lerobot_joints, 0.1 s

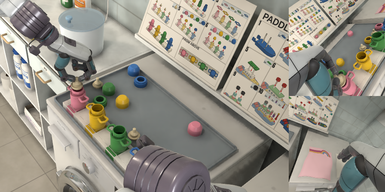R joints 104 65 -72 103 -113 72 -142, 770 -378 304, 1 0 -100, 100 0 1, 119, tips 21 -14 152, 30 130 154, 6 130 154. L joints 123 72 -116 130 -134 60 -108, 612 296 139, 1 0 -100, -100 0 -1, 0, tips 24 -41 133, 28 -68 136, 9 -55 79. Torso joints 491. Camera 531 -653 912, 23 71 -66, 96 -26 6
{"right_j1.pos": 104.5, "right_j2.pos": 65.1, "right_j3.pos": -71.6, "right_j4.pos": 102.8, "right_j5.pos": -112.8, "right_j6.pos": 72.4, "right_j7.pos": -141.8, "right_grip.pos": 100, "right_thumb_x.pos": 21.3, "right_thumb_y.pos": -13.6, "right_thumb_z.pos": 151.9, "right_index_x.pos": 29.9, "right_index_y.pos": 129.6, "right_index_z.pos": 153.6, "right_middle_x.pos": 5.7, "right_middle_y.pos": 130.3, "right_middle_z.pos": 154.5, "left_j1.pos": 123.3, "left_j2.pos": 72.2, "left_j3.pos": -116.1, "left_j4.pos": 129.6, "left_j5.pos": -133.7, "left_j6.pos": 59.8, "left_j7.pos": -108.1, "left_grip.pos": 0, "left_thumb_x.pos": 24.1, "left_thumb_y.pos": -41.1, "left_thumb_z.pos": 133.3, "left_index_x.pos": 27.7, "left_index_y.pos": -67.5, "left_index_z.pos": 135.8, "left_middle_x.pos": 8.8, "left_middle_y.pos": -55.0, "left_middle_z.pos": 79.4, "t1.pos": 491.1}

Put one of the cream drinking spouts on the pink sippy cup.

{"right_j1.pos": 104.4, "right_j2.pos": 65.1, "right_j3.pos": -71.6, "right_j4.pos": 102.7, "right_j5.pos": -112.8, "right_j6.pos": 72.4, "right_j7.pos": -141.8, "right_grip.pos": 100, "right_thumb_x.pos": 21.2, "right_thumb_y.pos": -13.5, "right_thumb_z.pos": 151.9, "right_index_x.pos": 30.0, "right_index_y.pos": 129.5, "right_index_z.pos": 153.6, "right_middle_x.pos": 5.7, "right_middle_y.pos": 130.2, "right_middle_z.pos": 154.5, "left_j1.pos": 123.2, "left_j2.pos": 72.3, "left_j3.pos": -116.2, "left_j4.pos": 129.4, "left_j5.pos": -133.6, "left_j6.pos": 59.3, "left_j7.pos": -108.7, "left_grip.pos": 0, "left_thumb_x.pos": 25.0, "left_thumb_y.pos": -45.5, "left_thumb_z.pos": 131.8, "left_index_x.pos": 28.5, "left_index_y.pos": -62.9, "left_index_z.pos": 133.5, "left_middle_x.pos": 8.8, "left_middle_y.pos": -55.0, "left_middle_z.pos": 79.3, "t1.pos": 491.1}
